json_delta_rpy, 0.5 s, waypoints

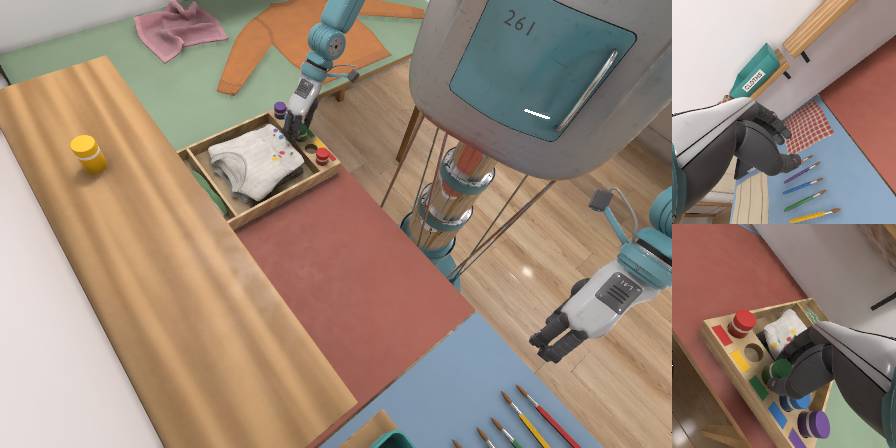R 111 -409 73, 2 1 -100, 100 -1 2, 25, tips 15 26 124, 21 66 125, 4 66 125. L 402 216 334, 8 -1 -100, -98 17 -8, 28, tips 15 -25 124, 21 -68 125, 4 -69 125. Base. Camera 740 12 866, -48 -21 -85, -55 83 11

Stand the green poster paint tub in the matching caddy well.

{"right": {"position": {"x": 0.4, "y": 0.3, "z": -3.7}, "grip": 0.11, "thumb": {"thumb_x": 1.1, "thumb_y": 15.2, "thumb_z": -4.6}, "index": {"index_x": -0.5, "index_y": -10.6, "index_z": -2.8}, "middle": {"middle_x": 0.3, "middle_y": -5.4, "middle_z": -1.8}}, "left": {"thumb": {"thumb_x": -0.1, "thumb_y": -0.1, "thumb_z": 0.0}, "index": {"index_x": 0.0, "index_y": 0.1, "index_z": 0.0}, "middle": {"middle_x": 0.0, "middle_y": -0.7, "middle_z": -0.2}}, "base": {"forward": 0.1, "left": 0.0, "turn_left": 0.0}}
